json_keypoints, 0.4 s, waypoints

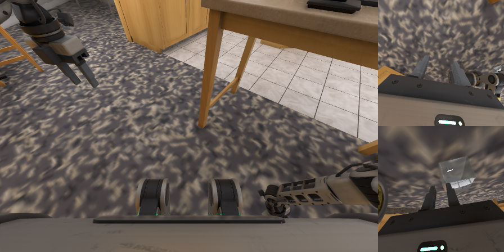R 68 -399 138, -54 -29 -79, 48 -88 0, 26. L 459 330 630, 0 0 -100, -22 -98 0, 56. Base. Head 0 54. Camera 113 0 872, 58 0 -81, 0 -100 0
{"right": {"points": [132.8, -364.8, 233.1, 57.6, -379.4, 138.0, 79.3, -419.4, 137.8]}, "left": {"points": [458.7, 330.0, 750.1, 450.6, 292.4, 630.1, 467.5, 366.9, 630.0]}, "base": [0.0, 0.0, 0.000], "head": [0.000, 0.950]}

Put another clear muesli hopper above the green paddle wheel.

{"right": {"points": [75.1, -395.5, 146.2, 0.1, -410.0, 50.9, 21.7, -450.1, 50.9]}, "left": {"points": [458.7, 329.9, 750.0, 450.6, 292.3, 630.1, 467.6, 366.9, 629.9]}, "base": [0.2, 0.0, 0.000]}
